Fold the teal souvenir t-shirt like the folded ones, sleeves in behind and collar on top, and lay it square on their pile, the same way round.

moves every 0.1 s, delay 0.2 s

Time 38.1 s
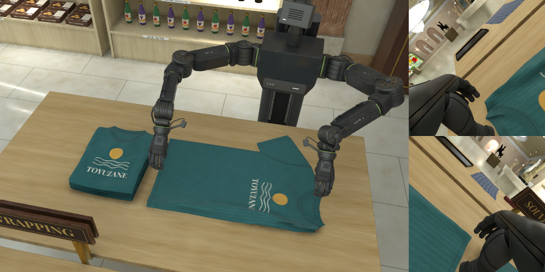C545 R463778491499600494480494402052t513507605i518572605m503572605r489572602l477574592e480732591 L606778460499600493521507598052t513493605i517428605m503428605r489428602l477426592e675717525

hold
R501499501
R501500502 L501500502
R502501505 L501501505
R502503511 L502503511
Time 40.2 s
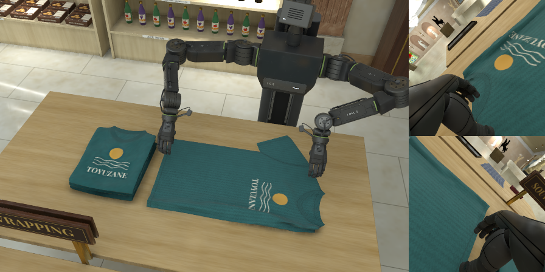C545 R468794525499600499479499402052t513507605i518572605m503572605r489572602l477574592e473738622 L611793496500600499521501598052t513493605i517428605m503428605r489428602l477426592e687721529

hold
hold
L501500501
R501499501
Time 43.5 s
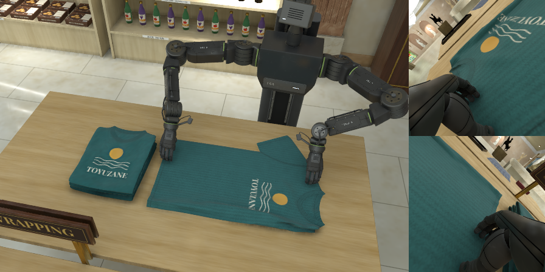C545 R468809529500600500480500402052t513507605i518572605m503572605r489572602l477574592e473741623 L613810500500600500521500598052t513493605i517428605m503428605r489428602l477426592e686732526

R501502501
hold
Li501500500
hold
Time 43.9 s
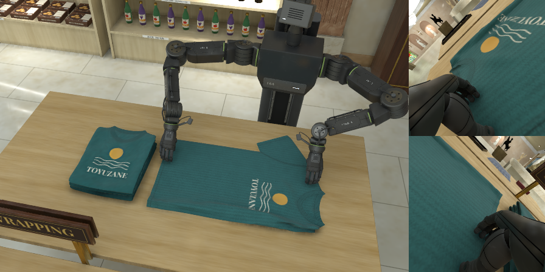C545 R468810529500600500480500402052t513507605i518572605m503571605r489572602l477574592e473741623 L613810500500600500521500598052t513493605i517428605m503428605r489428602l477426592e686732526

Lt500499500
hold
Li500501500
hold
Rt500502500i500497500m500497500r500497500l500497500 Lt500497500i500503500m500503500r500503500l500503500
R501501500t500504500i500495500m500495500r500495500l500495500 Lt500495500i500505500m500505500r500505500l500505500
R501502500 Li500505500
Rt500505500i500495500m500495500r500495500l500496500 L501502501t500495500i500505500m500505500r500505500l500504500
Ri500495500m500495500r500495500l500495500 Lt500495500i500505500m500505500r500505500l500505500
Rt500504500i500495500m500495500r500495500 Lt500495500i500505500m500505500r500505500
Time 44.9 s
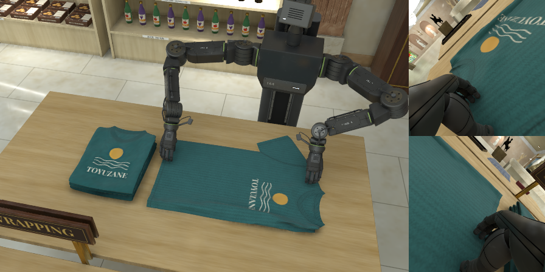C545 R469810529500600500480500402046t513509605i518568605m503568605r489568602l477569592e473741623 L613810499500600500521500598047t512492604i518431605m503431605r489432602l477431592e686733526

Rt500504500i500495500m500495500r500495500l500495500 L501503500t500495500i500505500m500505500r500505500l500505500
R500503502t500504500i500495500m500495500r500495500l500495500 Lt500495500i500505500m500505500r500505500l500505500
Rt500505500i500495500m500495500r500495500l500495500 Lt500495500i500505500m500504500r500505500l500505500
R500502502t500505500i500495500m500495500r500495500l500495500 L501503501t500495500i500505500m500504500r500505500l500505500
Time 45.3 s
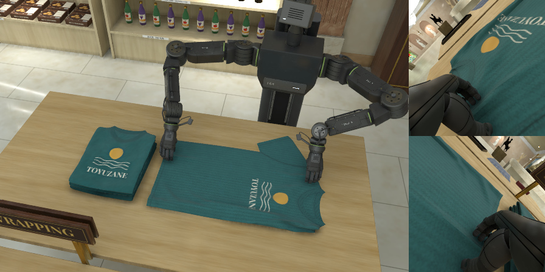C545 R469810529500600500480500402039t513512605i518564605m503564605r489562602l477564592e473741622 L613810499500600500521500598040t513488605i518435605m504436605r489438602l477436592e686732526

R500502501t500505500i500495500m500495500r500495500l500495500 Lt500495500i500505500m500504500r500505500l500505500
Rt500505500i500495500m500495500r500495500l500495500 Lt500495500i500505500m500504500r500505500l500505500
R500503501t500506500i500495500m500495500r500495500l501494500 L501502501t500494500i500505500m500504500r500505500l500506500
Rt500506500i500495500m500495500r500495500l501494500 Lt500494500i500506500m500504500r500506500l501506500
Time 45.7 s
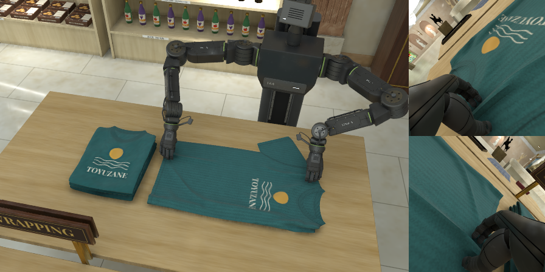C545 R469810529500600500480500402031t513515605i518559605m503558605r489556602l476558592e473741623 L613810499500600500521500598032t513485605i518440605m504440605r489444602l476442592e686732526

Rt500507500i500494500m500495500r500495500l500494500 L501503501t500494500i500506500m500504500r500506500l501506500
R500502501t500507500i500494500m500495500r500495500l500495500 Lt500493500i500506500m500504501r500506500l500506500
Rt500508499i500494500m500495500r500495500l500495500 Lt500493499i500506499m500504500r500506500l500505500
Rt500508499i500494500m500495500r500495500l500494500 Lt500493499i500507499m500505500r500506500l500506500
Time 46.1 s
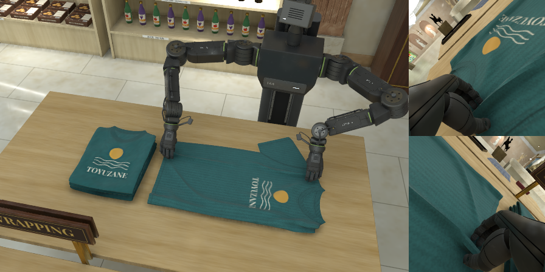C545 R469810529500600500480500402021t513520605i518554606m503552605r489550602l477551592e473741623 L613810500500600500521500598023t513481605i518445606m504445605r489451602l477449592e686732526

Rt500508500i500494500m500495500r500495500l500494500 Lt500493500i500506500m500505500r500506500l500506500
Rt500506500i500493500m500495500r500495500l500494500 L501502501i500505500m500505500r500506499l500506500
Rt500506500i500492499m500494500r500494500 Lt500495500i500505500m500505500
Rt500508499i500492498m500494500 Lt500493499i500506499m500505500
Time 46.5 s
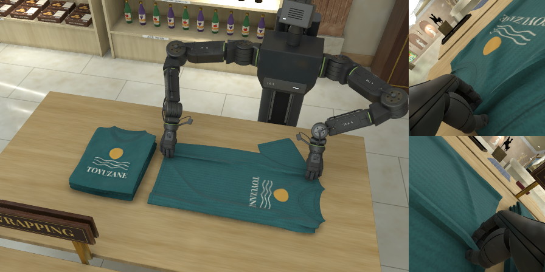C545 R469810529500600500480500402008t513527605i518548606m503547605r489544602l476544592e473741622 L613810499500600500521500598011t513475605i518451605m504451605r489458603l477456592e686733526

Rt500508499i500493498m500494500 L501503500t500492499i500506499m500505500
Rt500510497i499494498m500497499 Li500506499m500505500
Rt502525490i498487494m501493496 Lt500498500m500505500
Rt504536481i497480490m501490494 Lt500496499
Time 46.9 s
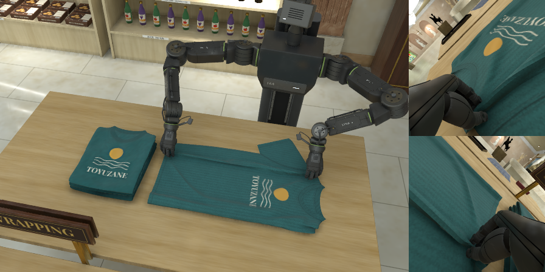C545 R469810529500600500480500402001t513529606i518542606m503542606r489539602l476540592e473741623 L613810500500600500521500598002t513471605i518456606m504456605r489461602l477460592e686732526

Rt505539478i497478488m502488493 Lt501481494i499508497m500505498
L501503501t503468486i498515493m501508495
R501502501 Lt505460478i497520490m501510493
hold
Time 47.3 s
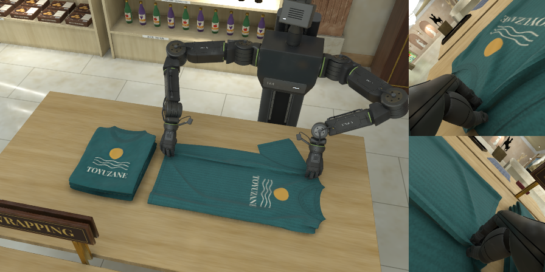C545 R468810529500600500480500402000t513530605i518542605m505543606r489539602l477540592e473741623 L613810499500600500521500598001t513472606i518458606m503458606r489462602l477460592e686732526

Rm503490494
hold
hold
Lt505461478
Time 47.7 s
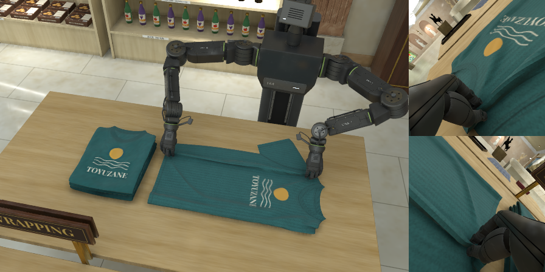C545 R469810529500600500480500402000t513531605i518542606m502541605r489538602l477540592e473741623 L613810500500600500521500598000t513470605i518457606m502458605r489462602l477460592e686732526

R500503501
hold
R500502501
L501503500m503511494
hold
hold
Li497521489
R500503500
hold
Li497521489
R500502501
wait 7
R500501500 L501501500
R500500500 L501500499
R500496499 L501496499
R500492498 L501492498
R499487497 L501487497
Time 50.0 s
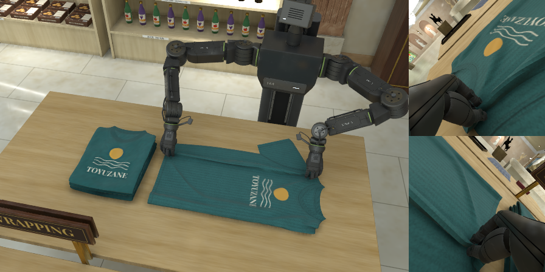C545 R469810529500600500480500402000t513531605i518542606m502541605r489538602l477540592e473741623 L613810500500600500521500598000t513469605i518457606m501458605r489462602l477460592e686732526

R499483496 L501483495
R499480494499500500500 L500481493
R499478491 L500479491499500500500
R498478488498500500500 L499478488
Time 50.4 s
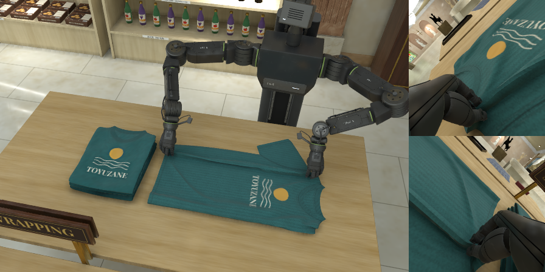C545 R468807528500600500480500402000t513531605i518543606m502541605r489538602l477540592e473741623 L613806498500600500521500598000t513469605i518456606m501458606r489462602l477460592e687731527

R498477486 L499477486498500500500
R498477484498500501500 L499477484498500500500e497487501
R497477482498500501500 L499478482497500500500
R497478481497500501500 L498479480
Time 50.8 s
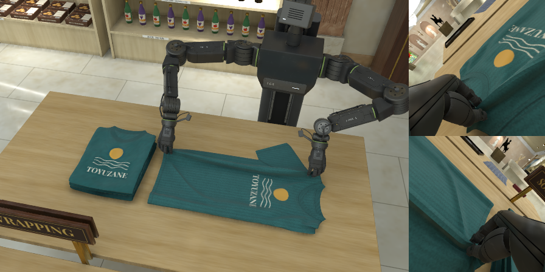C545 R467800524500600499480499402000t513531605i518543606m502541605r489538602l477540592e473739621 L612799494500600499521501598000t513469605i518456606m501458606r489462602l477460592e687727528

R497478480 L498479480497500501500
R497478479497500501500 L497479479
R497478478 L498479478497500501500
R497479478497500501500 L498479478
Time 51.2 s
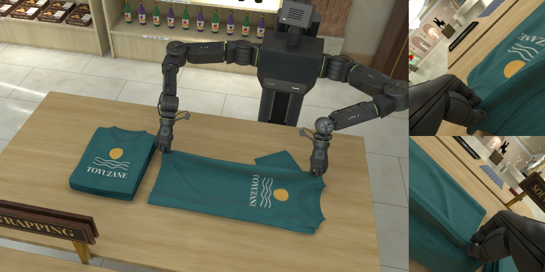C545 R465792518499600497480496402000t513531605i518543606m502541605r489538602l477540592e473738616 L611792488500600497521503598000t513469605i518456606m501458606r489462602l477460592e686724528

R497480478 L498480478498500500500
R497480479497500500500 L497480479498500500500e492491498
R497479480e506491480 L497480479497500500500e492491498
R497479480497501501500 L497479479e491491498
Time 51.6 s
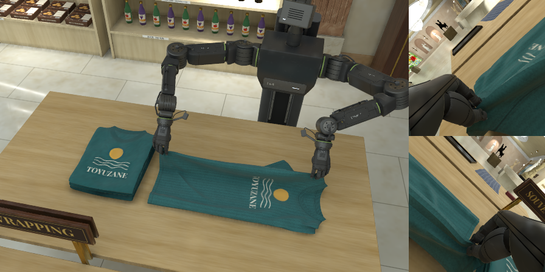C545 R464785510498600494480494402000t513531605i518543606m502541605r489538602l477540592e474736610 L609785480499600494521506598000t513469605i518456606m501458606r489462602l477460592e685722528

R498478480 L498479480497500501500e492493498
R498479480497500501500 L498479480
R498478480 L498479480497500501500
R497479480497500501500 L498479480
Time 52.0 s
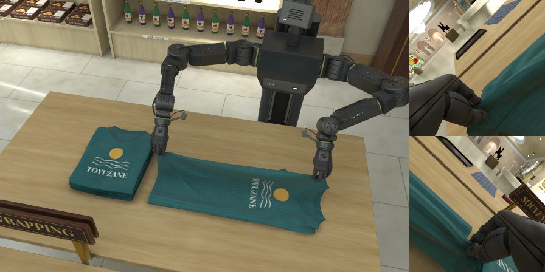C545 R462779503498600491479491403000t513531605i518543606m502541605r489538602l477540592e475733604 L608779473499600492521508597000t513469605i518456606m501458606r489462602l477460592e682718527

R497479481 L498479480497500500500
R497479480498500501500 L498479481
R498479480498500500500 L498479481497499501500
R498479480497500501500 L497480480
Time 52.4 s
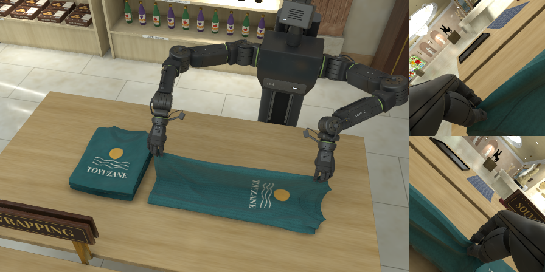C545 R461772496497599489480488403000t513532605i518543606m502541605r489538602l477540592e477731598 L606772466498599489521511597000t513469605i518456606m501458606r489462602l477460592e680717527

R498479481 L497480480497500501500
R498480481497500501500 L497480480
R498480482 L498481481497500500500
R498482483 L499483483e487495497
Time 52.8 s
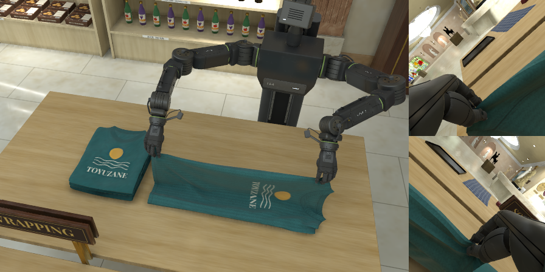C545 R459765489497599486480486403000t513532605i518543606m502541605r489538602l477540592e481730590 L605765458497599487520513597000t513469605i518456606m501458606r489462602l477460592e676715526

R499484485498500500500 L499485486498500500500
R499487488i497478488 L499487489498500500500
R500490491498501501500 L499489491
R500492495 L499492494
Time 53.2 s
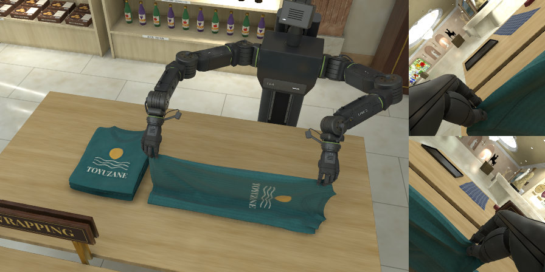C545 R458759482497599485480484403000t513532605i518543606m502541605r489538602l477540592e485728583 L603760452497599485520515597000t513469605i518456606m501458606r489462602l477460592e672714525

R500494497 L500495496
hold
L501498500
hold
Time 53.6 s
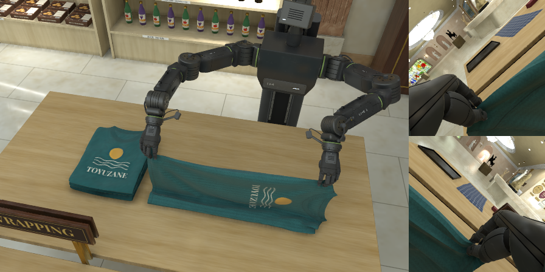C545 R457757479496599483479483404000t513532605i518543606m502541605r489538602l477540592e488728579 L603757449497599484520516597000t513469605i518456606m501458606r489462602l477460592e670713525

hold
hold
hold
R501499502
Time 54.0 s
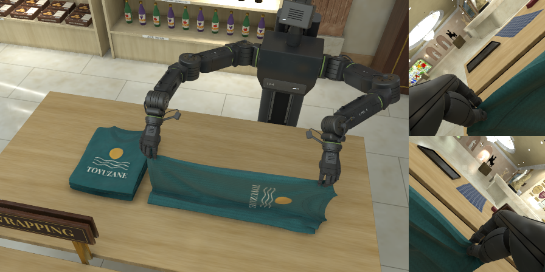C545 R457756479496598483479483404000t513532605i518543606m502541605r489538602l477540592e488728579 L603756449497599484520517597000t513469605i518456606m501458606r489462602l477460592e670713525

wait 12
R501497501 L501498501
R501496500 L501496500499500501500
R501493499499499500500 L500493498
R501491498 L500491497
R501489497 L500490496498500500500
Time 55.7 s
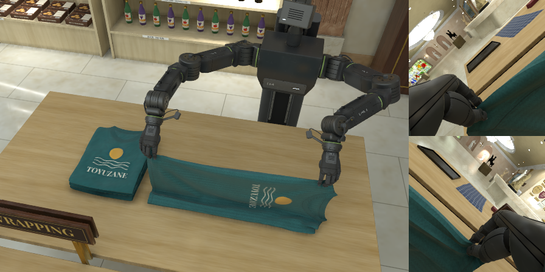C545 R457756479496598483480483404000t513532605i518543606m502541605r489538602l477540592e488727578 L603756449497599483520517596000t513469605i518456606m501458606r489462602l477460592e670713525

R501489496499500500500 L500489496
R500488496498500500500 L501489496498500501500
R500488496 L500489496
R500488497 L500489496498500501500
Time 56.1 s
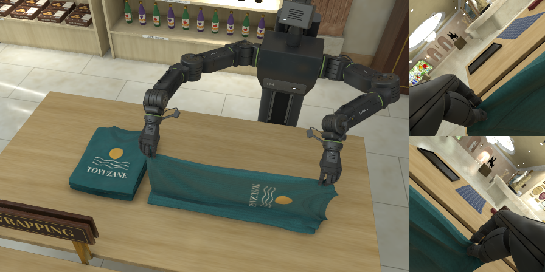C545 R457753477496598482480482404000t513532605i518543606m502541605r489538602l477540592e491727576 L602753447497598482520518596000t513469605i518456606m501458606r489462602l477460592e669713525

R501489497499500500500 L500489496
R501491498 L501490497
R502493499499500500500 L501492498499500500500
hold
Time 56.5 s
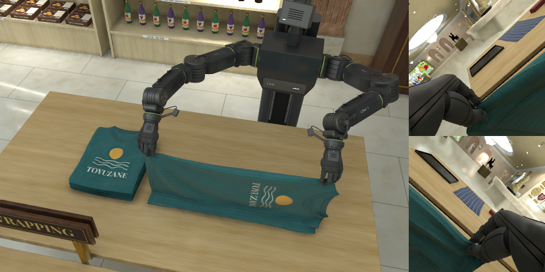C545 R456749476496598481480480404000t513532605i518543606m502541605r489538602l477540592e494725572 L602750445496598480520520596000t513469605i518456606m501458606r489462602l477460592e668712525

hold
R501499502
hold
hold
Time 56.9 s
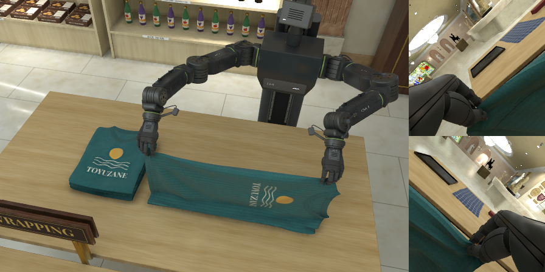C545 R456748475497598480480480404000t513532605i518543606m502541605r489538602l477540592e496725570 L602748445496598480520521596000t513469605i518456606m501458606r489462602l477460592e668712525

hold
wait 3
R503499503
R503499504
hold
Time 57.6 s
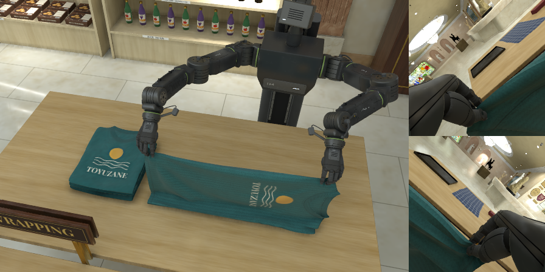C545 R456748474496598480480480404000t513532605i518543606m502541605r489538602l477540592e497725569 L602748445496598479520521596000t513469605i518456606m501458606r489462602l477460592e668712525

hold
hold
hold
hold
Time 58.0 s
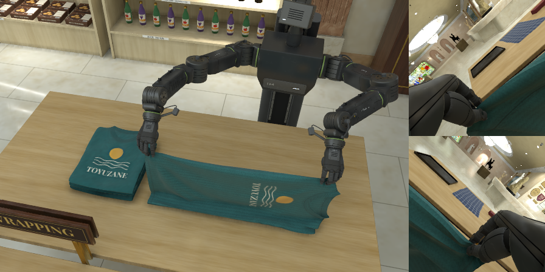C545 R456748475496598480480480404000t513532605i518543606m502541605r489538602l477540592e496725570 L602748445496598479520521596000t513469605i518456606m501458606r489462602l477460592e668712525

hold
hold
hold
L501499501
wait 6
R502500502 L501500501
R502501502 L501501501
R502503502 L501503502
R501505503 L501506502
R501508504 L501508503
R502511504499501501500 L501510503
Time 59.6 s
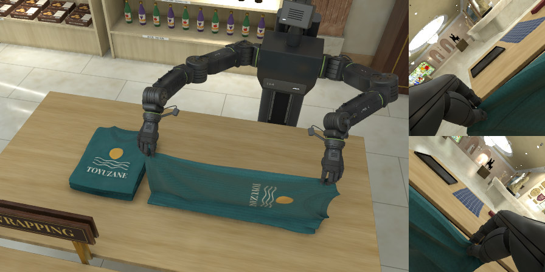C545 R457748475496598480480480404000t513532605i518543606m502541605r489538602l477540592e496725570 L602749445496598479520521596000t513469605i518456606m501458606r489462602l477460592e668712524

R502513505 L502512504e501503499
R502514506 L502514505e501503499
R502516509 L502516508e503503500
R503517511e486505515 L502518510
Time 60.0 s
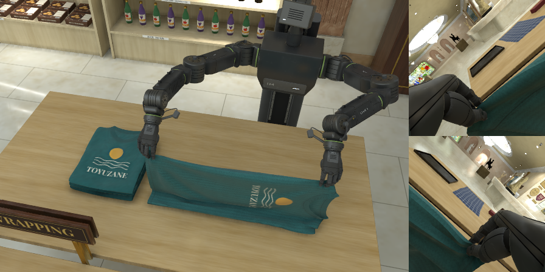C545 R457752475495598480480479404000t513532605i518543606m502541605r489538602l477540592e492727574 L602752445496598479520521596000t513469605i518456606m501458606r489462602l477460592e669713524

R504518514e484505518 L503518513
R504518516e484505518 L503519515
R504519517e485507518 L504519516
R504519517e487507518 L503519517
